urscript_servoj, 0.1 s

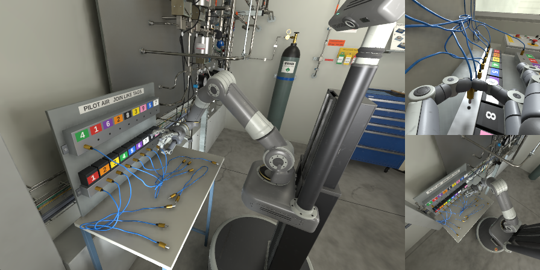R joints -3 44 -27 103 -54 -121 71, 617 88 849, 14 95 -27, -3 28 96, 0, tips 0 -14 158, 30 94 176, 0 7 160, -30 94 176. Torso joints 561. Camera 97 750 1353, 36 -82 -45, -90 -43 6
servoj([-0.0450, 0.7672, -0.4794, 1.7953, -0.9512, -2.1077, 1.2372])
rq_move(255)
set_thumb([0.000, -0.014, 0.158])
set_index([0.030, 0.094, 0.176])
set_middle([0.000, 0.007, 0.160])
set_ring([-0.030, 0.094, 0.176])
set_torso([0.561])

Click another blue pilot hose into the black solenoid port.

servoj([-0.0488, 0.7738, -0.4828, 1.7895, -0.9405, -2.1101, 1.2400])
set_thumb([0.000, -0.005, 0.153])
set_middle([0.000, -0.006, 0.152])
